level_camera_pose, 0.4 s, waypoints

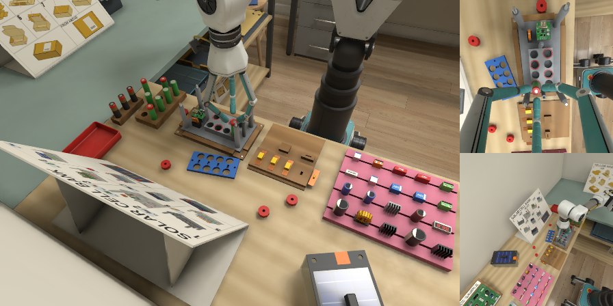R -26 492 491, 0 100 0, 89 0 46, 23, tips 0 -18 199, 16 9 199, -14 9 199. Base. Camera 1409, -5 79 61, 100 7 0
R493623373500600500589500546023t500500500i500500500m500500500 B500500500

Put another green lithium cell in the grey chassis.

R472616389500600500600500506028t500497501i501501500m497501500
